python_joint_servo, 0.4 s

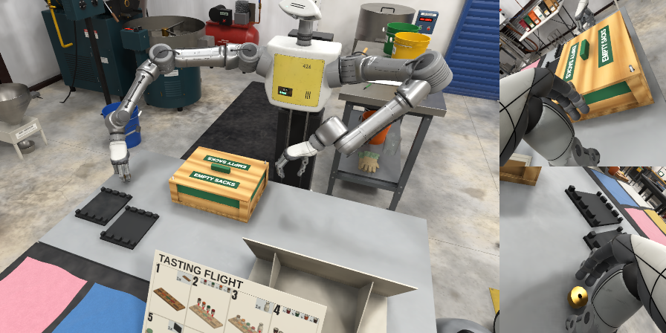R joints 58 81 -87 71 143 -33 -60, 617 -603 20, 2 1 -100, 86 51 2, 51, tips 13 17 134, 26 84 135, 7 84 135, -11 43 71. L joints 103 62 -127 116 -39 5 130, 519 89 158, 3 -8 -100, -36 93 -8, 50, tips 13 -18 134, 25 -84 135, 7 -83 135, -11 -84 131. Torso joints 716. Base. Camera 1509 256 918, -76 -25 -60, -33 94 2
right.servo_j([1.014, 1.417, -1.512, 1.232, 2.492, -0.578, -1.056])
right.gripper.move(0.051)
right.move_thumb(0.013, 0.017, 0.134)
right.move_index(0.026, 0.084, 0.135)
right.move_middle(0.007, 0.084, 0.135)
right.move_ring(-0.011, 0.043, 0.071)
left.servo_j([1.803, 1.089, -2.219, 2.021, -0.683, 0.092, 2.272])
left.gripper.move(0.050)
left.move_thumb(0.013, -0.018, 0.134)
left.move_index(0.025, -0.084, 0.135)
left.move_middle(0.007, -0.083, 0.135)
left.move_ring(-0.011, -0.084, 0.131)
torso.move(0.716)
base.move(0.000, 0.000, 0.000)

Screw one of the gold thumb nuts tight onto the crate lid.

right.servo_j([0.975, 1.412, -1.459, 1.232, 2.451, -0.581, -1.035])
right.move_ring(-0.011, 0.044, 0.071)
left.servo_j([1.800, 1.088, -2.219, 2.020, -0.683, 0.090, 2.271])
left.move_thumb(0.013, -0.017, 0.134)
torso.move(0.718)
